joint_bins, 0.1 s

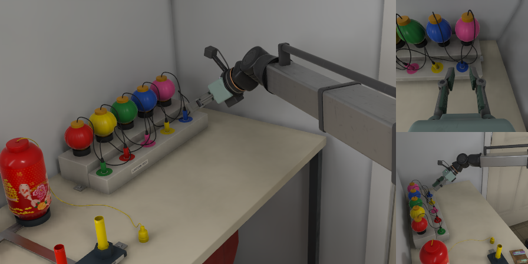R joints 36 83 211 224 44 -44 -57, 953 -524 96, 81 0 -58, 0 -100 0, 33. Torso joints 601. Camera 93 625 733, 54 -71 -45, -81 -58 -6

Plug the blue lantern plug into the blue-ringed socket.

130 130 124 124 126 124 129 193 128
